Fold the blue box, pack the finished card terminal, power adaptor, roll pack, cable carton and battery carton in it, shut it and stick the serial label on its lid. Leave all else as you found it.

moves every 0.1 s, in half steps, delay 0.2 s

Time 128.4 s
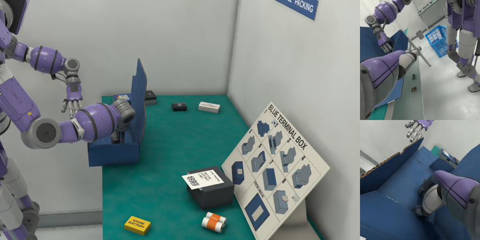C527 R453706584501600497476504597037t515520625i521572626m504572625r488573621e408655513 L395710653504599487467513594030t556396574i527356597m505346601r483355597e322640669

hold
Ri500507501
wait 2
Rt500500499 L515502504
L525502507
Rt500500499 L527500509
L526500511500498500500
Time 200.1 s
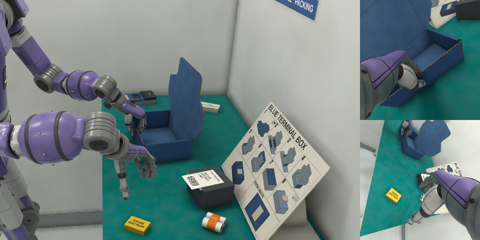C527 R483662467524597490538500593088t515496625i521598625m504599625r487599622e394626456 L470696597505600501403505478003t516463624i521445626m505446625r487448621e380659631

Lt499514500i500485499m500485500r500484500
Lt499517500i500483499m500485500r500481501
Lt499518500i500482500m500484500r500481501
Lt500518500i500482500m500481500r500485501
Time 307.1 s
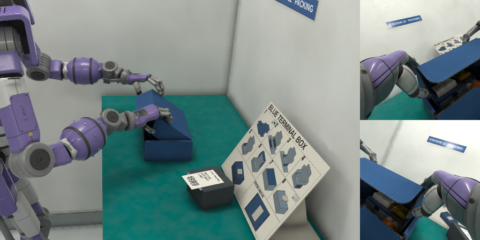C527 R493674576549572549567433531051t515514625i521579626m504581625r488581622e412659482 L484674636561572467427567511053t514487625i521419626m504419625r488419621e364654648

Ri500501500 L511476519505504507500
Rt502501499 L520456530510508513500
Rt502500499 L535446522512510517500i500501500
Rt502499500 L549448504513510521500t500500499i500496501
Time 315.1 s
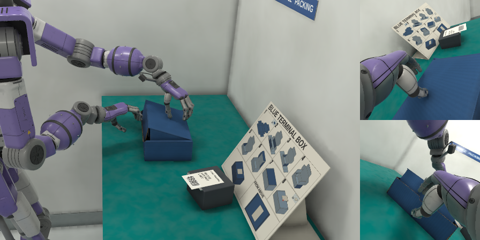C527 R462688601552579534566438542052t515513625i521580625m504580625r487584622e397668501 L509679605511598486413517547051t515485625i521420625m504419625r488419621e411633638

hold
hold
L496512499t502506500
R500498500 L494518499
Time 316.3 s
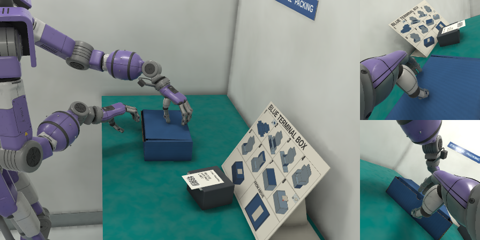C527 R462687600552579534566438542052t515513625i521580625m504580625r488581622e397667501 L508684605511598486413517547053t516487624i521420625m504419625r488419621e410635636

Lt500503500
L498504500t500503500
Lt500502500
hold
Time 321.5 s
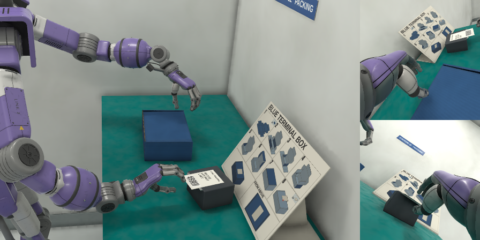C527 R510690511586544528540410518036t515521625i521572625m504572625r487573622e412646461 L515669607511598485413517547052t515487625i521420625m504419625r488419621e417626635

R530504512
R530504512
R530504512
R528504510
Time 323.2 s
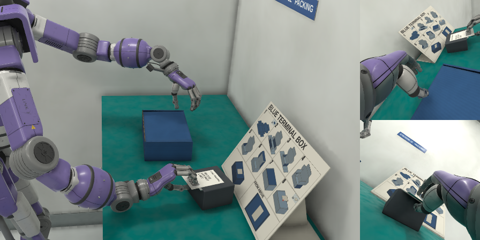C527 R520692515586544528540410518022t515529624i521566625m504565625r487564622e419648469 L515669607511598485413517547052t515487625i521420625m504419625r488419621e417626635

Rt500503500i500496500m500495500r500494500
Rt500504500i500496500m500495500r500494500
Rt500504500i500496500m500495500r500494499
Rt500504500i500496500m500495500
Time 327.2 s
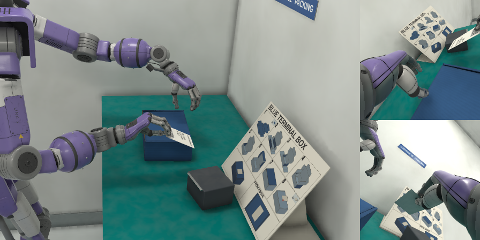C527 R500668552591539514538408510000t515542623i520553626m504553624r488551621e403661482 L515669607511598485413517547052t515487625i521420625m504419625r488419621e417626635

R484504559496504497500
R481504569495506495500
R480506565495506495500t501513495i500489495m500499500r500498499
R484506563495506495500
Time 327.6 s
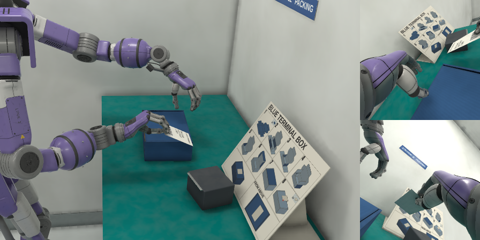C527 R498668560592538511537408512000t515542623i520553626m504553624r488551621e402665491 L515669607511598485413517547052t515487625i521420625m504419625r488419621e417626635

R486508562496504497500
R486506564496504497500
R486506564496504497500
R485508567
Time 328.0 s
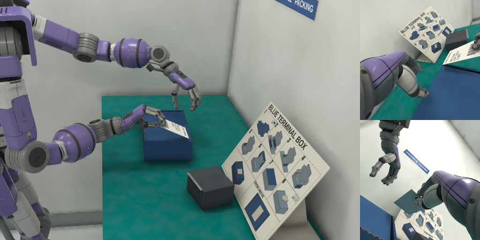C527 R494670574594535506534407513000t515542623i521553625m504553624r488551622e402667504 L515669607511598485413517547052t515487625i521420625m504419625r488419621e417626635

R484510565498502498500
R486512564498502498500
R486516562498502498500
R488516562498502498500
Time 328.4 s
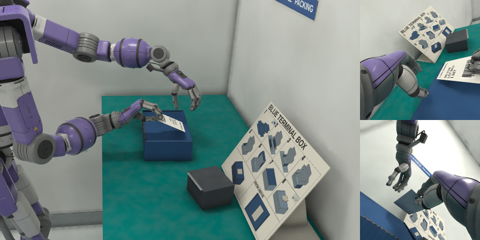C527 R491671588594533503532406515000t515542623i521553625m504553624r488551622e403667518 L515669607511598485413517547052t515487625i521420625m504419625r488419621e417626635

R490516560e521486556
R495510535498500500500
R498504512
hold
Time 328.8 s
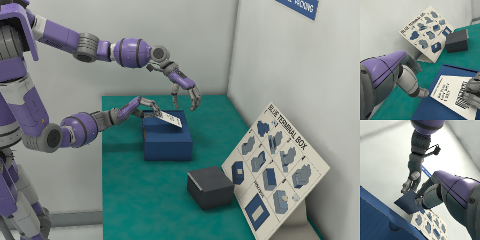C527 R488675601595531502531406516000t515542623i521553625m504553624r488551621e406664529 L515669607512598485413517547052t515487625i521420625m504419625r488419621e417626635

hold
R502506498502502500500 L501506494
R502512498502502498500e514496502 L502512488
R502514500 L502514486
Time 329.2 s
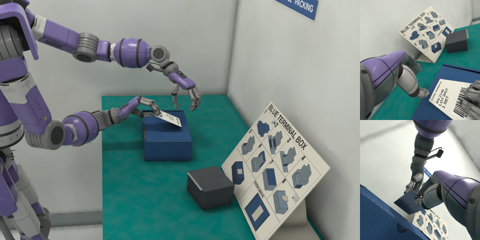C527 R488675601595531501531406515000t515542623i521553625m504553624r488551621e406664529 L515670607512598485413517547052t515487625i521420625m504419625r488419621e417627635

R502514498500502498500e515496504 L502514486
R500514500502502498500 L502514488
R500512502501500496500e515494508 L503516490
R498510502501500496500 L503514490
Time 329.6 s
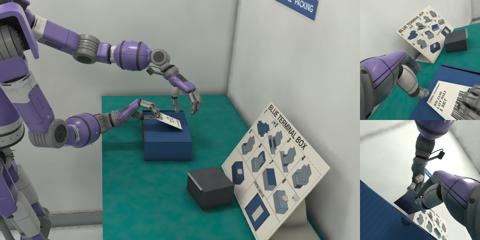C527 R488678601595530500529406515000t515542623i521553625m504553624r488551621e410663530 L516673604511598485413517547052t515487625i521420625m504419625r488419621e417628633

R498512498499500496500e511494507 L503514490
R496510499 L501514492
R497510496e508496501 L499516494
R498508498500500500500 L499524494
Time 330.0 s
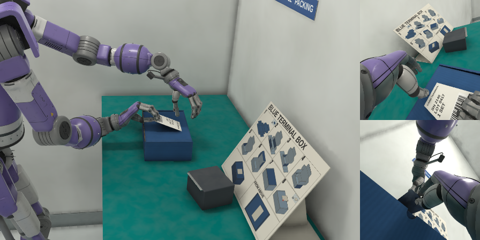C527 R488680601596526500526405514000t515542623i521553625m504553624r488551621e412662531 L516676602511598485413517547052t515487625i521420625m504419625r488419621e418628630

L499528494
L499524496
R500500500 L502516500
L502512500
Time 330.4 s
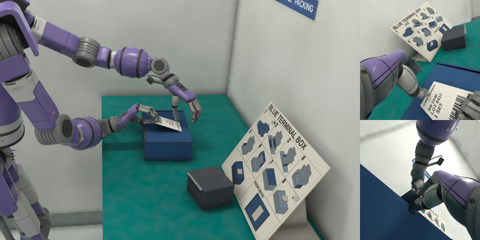C527 R488682601597526501526404514000t515542623i521553625m504553624r488551621e413662532 L516682601511598485413517547052t515487625i521420625m504419625r488419621e418630628

L502508500
L500504500
hold
hold
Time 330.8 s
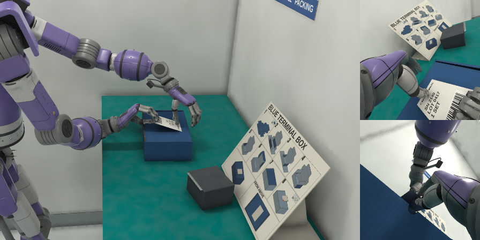C527 R488682601596526501526404514000t515542623i521553625m504553624r488551621e413662531 L516683601511598485413517547052t515487625i521420625m504419625r488419621e418630627

L500504500
hold
L500506500t500500499
L500508500
hold
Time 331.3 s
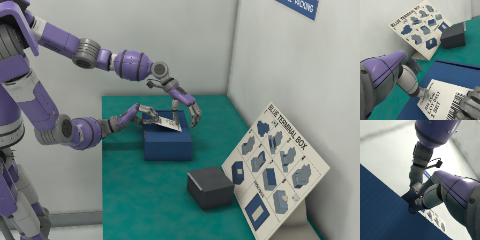C527 R488682601596526501526404514000t515542623i521553625m504553624r488551621e413662532 L516684601511598485413517547052t515486624i521420625m504419625r488419621e419630626

Lt500502500
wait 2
R498498500t500506498i500495498r500499499 Lt501503501
R496496501t500501500i500499500m500499500r500499500e507502495
R490496499t500499500i500501500m500501500r500501500 L498506500t501503501
R483496496t500499500i500502500m500502500r500502500e503504490 L498508502t500503501
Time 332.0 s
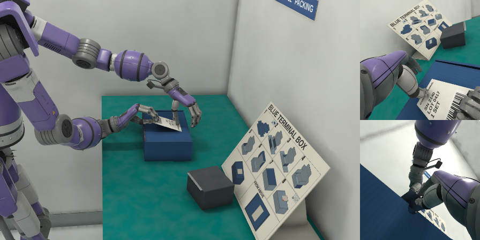C527 R487681601596526501526404514000t515541624i522553625m504553624r487551621e413662531 L517684600511598485413517547051t515486624i521420625m504419625r488419621e419630626

R473496497t500499499i500502500m500503500r500503500 L500510500
R469498496t500499499i500503500m500504500r500504500 L500512500
R464498489t500495500i500506500m500505501r500509500 Lt499504500
R461496481t500494500m500505501 L498512502t499503500
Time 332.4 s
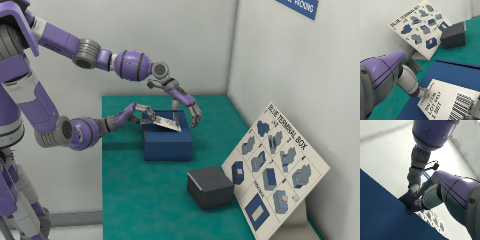C527 R483681600596526501526405514002t515538624i521555626m504555624r487553621e412663528 L517684600511598485413517547052t515486625i521420625m504419625r488419621e419630626

R458494473t500495501 L500508500t500501500
R460494469 Lt499500500
R473498477 L498508500t500499500
R493500493
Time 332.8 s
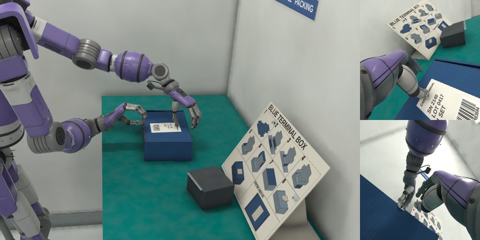C527 R474680595596527501526405514013t515533624i521561625m504560625r487561621e407666520 L517685600511598486413517547054t515489625i521420625m504419625r488419621e419630625

L500508502500500498500
Lt500499500
R499500496t500498500i499503500m500503500r500502500 L498506500t500498500
R495494476501496506500t500492500i499508500m500509500r500508500 L500496500
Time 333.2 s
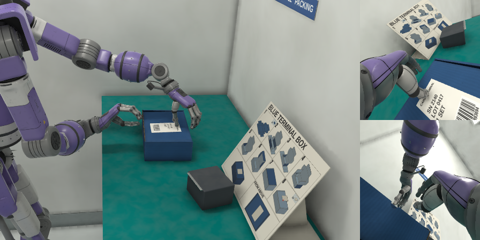C527 R471679593596526501526405514013t515533624i522561625m504560625r487561621e407666519 L517685601512598486413517547054t515488625i521420625m504419625r488419621e419630626

R488488457502490514500t500487500i500513500m500514500r500511500 L498484502500498500500
R486486443502488516500t500483500i500517500m500517500r500512500 L492476501500488502500
R488486441500490516500t500482500i500518500m500517500r500514501 L482478500499478506500
R493488444500490516500t500481500i500518500m500518500r500516501 L474488501499472510500
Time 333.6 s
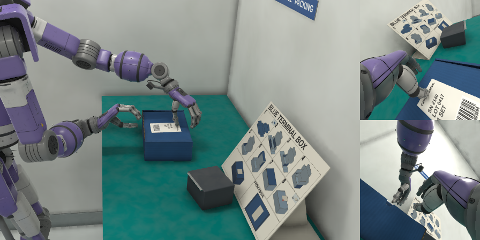C527 R469678585594534506533407515038t515521625i521573626m504574625r487572621e405667506 L516682601511598487411516543052t515487625i521420625m504419625r488419621e417631629

R499492448502488516500t500484500i500515500m500515500r500518500 L470496502499470510500e476512529
R507496449502490514500r500514499 L470506502499470510500
R511496448500490512500 L472512502499472508500
R511496448500490512500e517470433 L480516503498474500500
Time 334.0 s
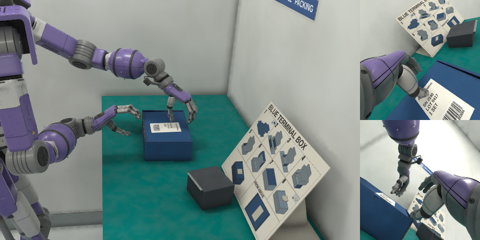C527 R469676575589545514542411518075t515502625i521592626m504592625r487590622e405663488 L510681601508599488404510525052t515487625i521420625m504419625r488419621e412634635

R511498446502492512500 L486520504499476494500
R513500446502492512500 L494520503
R513498448500492514500 L500518500500496498500
R517496447500492512500 L500516500
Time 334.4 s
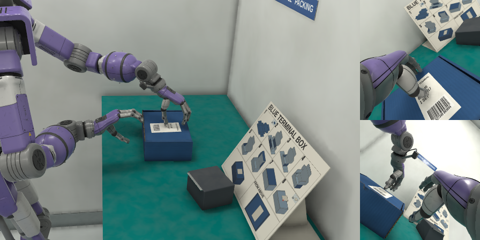C527 R471676564583553520549415520080t515499625i521594626m504594625r487595621e408656474 L506684602510599489401511507052t515487625i521420625m504419625r488419621e407639636

R519498447502492512500 L500512498
R521500447502492512500
R523500447500492512500
R523498448500492512500e524438450
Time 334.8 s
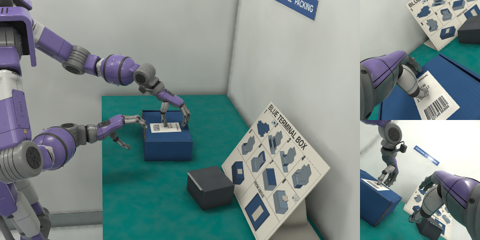C527 R474676552576560525556420523080t515499625i521594626m504594625r487595621e411645461 L506686602511599489401511506052t514487624i521420625m504419625r488419621e407639635

R524500452502492512500 Lt501500500
R516500472501494508500
hold
hold
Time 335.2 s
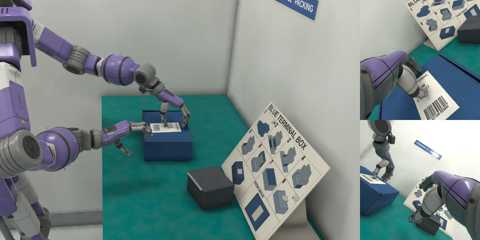C527 R479676542568567530561425527080t515499625i521594626m504594625r487595621e415634452 L506686602510599489401511506052t514487624i521420625m504419625r488419621e407640635

hold
L500500500500502500500t502500500
L496490499
L485480490498500502500
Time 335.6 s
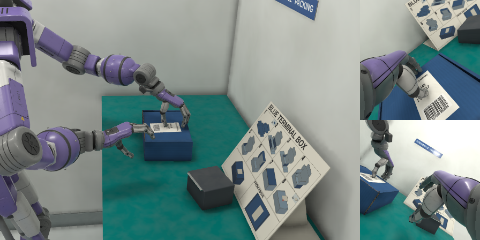C527 R479676541568567530561426527080t515499625i521594626m504594625r487595621e415634452 L506686602510599489401511506052t514486624i521420625m504419625r488419621e407639635

L469480480499500506500t499500500
L460498475501500506500
L459516477501500504500
L474524487501502504500
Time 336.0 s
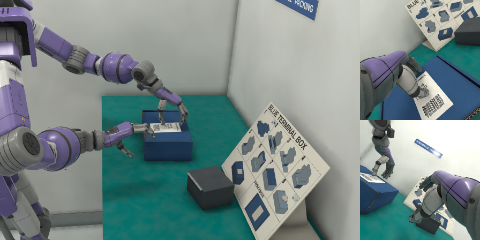C527 R479675541568567530561426527080t515499625i521594626m504594625r487595621e415634452 L501683598507599489401508507052t515486624i521420625m504419625r488419621e405641637

L494522497
L500518498
L500514500
hold
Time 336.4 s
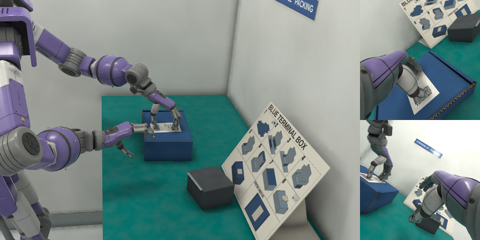C527 R479675541568567530561426527080t515499625i521594626m504594625r487595621e415634452 L497687596505599489400506508052t515487624i521420625m504419625r488419621e403643636

L498514500
Lm500501500
hold
hold
L498502500
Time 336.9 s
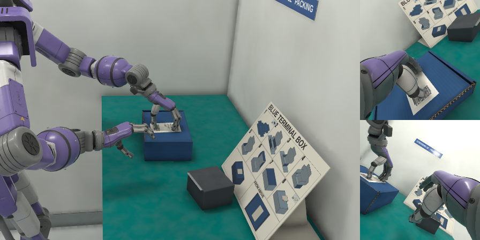C527 R479676541568567530561426527080t515499625i521594626m504594625r487595621e415634452 L497687596505599489400506508052t515487624i521420625m504419625r488419621e403643636

L501488504t501499501e501492510
L500480518
L498480533
L495494541
L495508541t500501499
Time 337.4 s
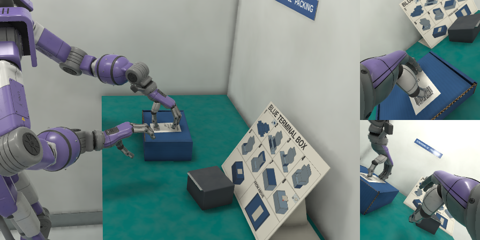C527 R479676541568567530561426527080t515499625i521594626m504594625r487595621e415634452 L497684600505599489400506508051t515486625i521420625m504420625r488419621e402641640

L497518525
L499520506
L500516498
L500514500
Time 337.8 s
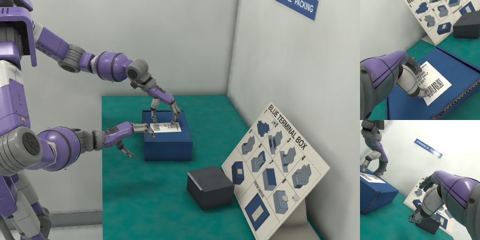C527 R479676541568567530561426527080t515499625i521594626m504594625r487595621e415634452 L496686606505599489400506508052t515487624i521420625m504420625r488419621e400641642

hold
L498512500m500499500
Lt500499501
hold
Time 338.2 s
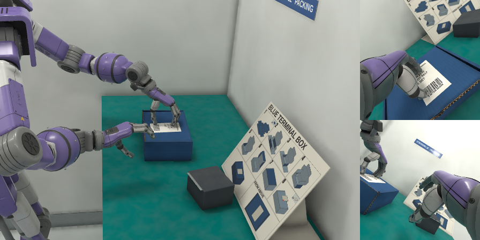C527 R479676541568567530561426527080t515499625i521594626m504594625r487595621e415634452 L496687605505599489400506508052t515487624i521420625m504420625r488419621e401641641

Lt500498501m500499501
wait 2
L498500502
L498486502
L497464504
L493452505t500501500
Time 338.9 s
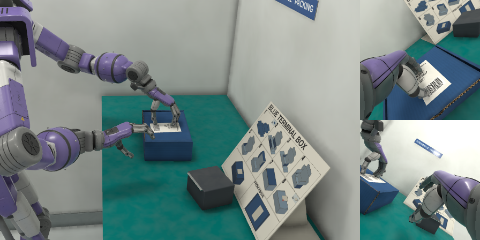C527 R479676541568567530561426527080t515499625i521594626m504594625r487595621e415634452 L496686606504599489400505508051t515486625i521420625m504419626r488419621e401641642

L493470505
hold
L500500500
hold
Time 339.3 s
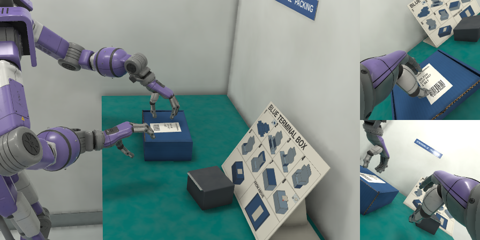C527 R479675541568567530561426527080t515499625i521594626m504594625r487595621e415634452 L495679607505599489400506508052t515486625i521420625m504419626r488419621e400639644

L498496502500500498500t500503499i500498500m500498499r500497500
L486474518499498494500t500509499i500492500m500492499r500492500
L472454534498496488500t500514500i500487500m500487500r500487500
L463450541498496486500t500517500i500485500m500483500r500486500
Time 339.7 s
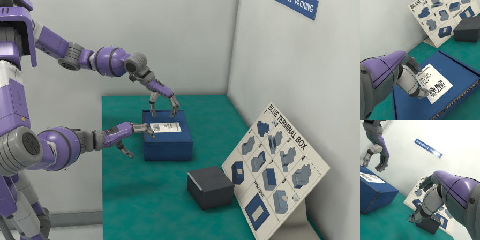C527 R479676541568567530561426527080t515499625i521594626m504594625r487595621e415634452 L494677608507599489401508507057t515489624i521417625m504417625r488416621e398639646

L459454544498496486500t500517499i500484499m500484500r500485500e448488549
L461462543500496488500m500489500r500488500
L464472545499498490500i500494500
L460476548499498490500t500501500i500498500
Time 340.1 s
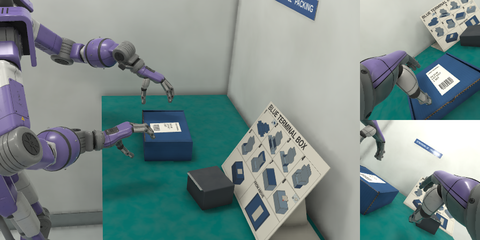C527 R479675541568567530561426527080t515499625i521594626m504594625r487595621e415634452 L486666618519598489402519504096t515509624i521398625m504397625r488398622e387637657

L452476551499498490500
L446480551499498490500
L445484554498496488500
R500500500 L443488558498496488500
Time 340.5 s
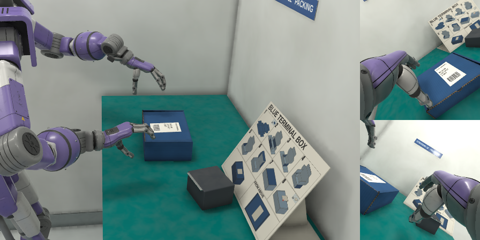C527 R479676541568567531561426527080t515499625i521594626m504594625r487595621e415634452 L475660630528595489404528501096t515510623i521396625m504396626r488395622e372634665

L445492556501498490500
L464496535
hold
hold
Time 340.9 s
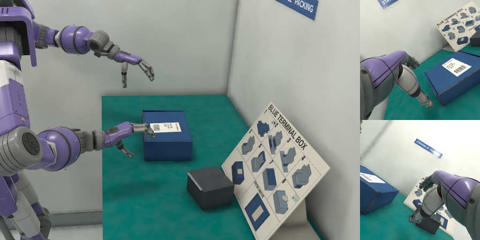C527 R479675541568567531561426527080t515499625i521594626m504594625r487595621e415634452 L465659639534593489406534500096t515510623i521396625m504396626r488395622e357627671

hold
hold
hold
hold
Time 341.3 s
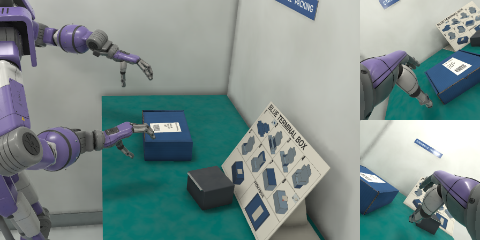C527 R479676541568567530561426527080t515499625i521594626m504594625r487595621e415634452 L466659639534594489406534500096t515510623i521396625m504396626r488395622e357627671

hold
hold
hold
hold
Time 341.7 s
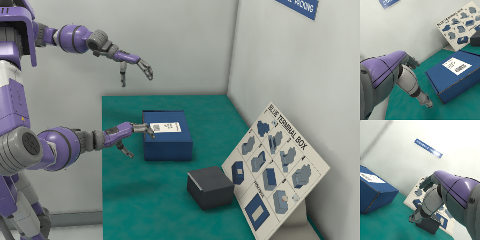C527 R479676541568567530561426527080t515499625i521594626m504594625r487595621e415634452 L466659639534594489406534500096t515510623i521396625m504396626r488395622e357627671

hold
hold
hold
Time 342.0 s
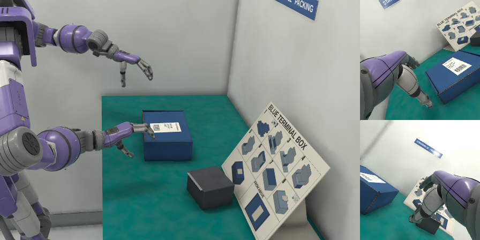C527 R479676541568567530561426527080t515499625i521594626m504594625r487595621e415634452 L466659639534594489406534500096t515510623i521396625m504396626r488395622e357627671

hold
hold
hold
hold
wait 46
done
